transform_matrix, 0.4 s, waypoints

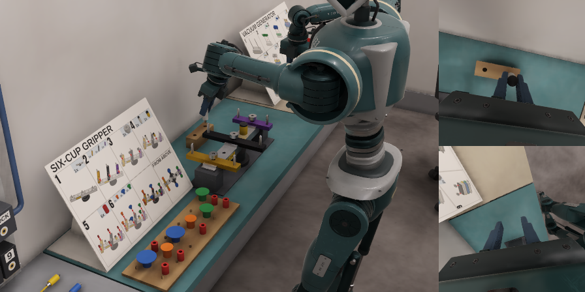R 326 -359 172, 0 -1 -100, -98 17 0, 39. L 541 -102 101, 34 0 -94, -1 -100 -1, 19. Base. Camera -351 1486 1027, 40 -76 -50, -88 -47 0
right matrix: -0.174 -0.985 -0.005 0.326 -0.985 0.174 -0.005 -0.359 0.006 0.004 -1.000 0.172; gripper: 0.039
left matrix: 0.941 -0.014 0.339 0.541 -0.016 -1.000 0.002 -0.102 0.339 -0.007 -0.941 0.101; gripper: 0.019
base: 0.000 0.000 0.000

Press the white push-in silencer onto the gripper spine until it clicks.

right matrix: -0.174 -0.985 -0.009 0.326 -0.985 0.174 -0.009 -0.358 0.010 0.007 -1.000 0.172
left matrix: 0.942 -0.005 0.334 0.507 -0.006 -1.000 0.003 -0.065 0.334 -0.005 -0.942 0.174; gripper: 0.000
base: -0.001 0.000 0.000
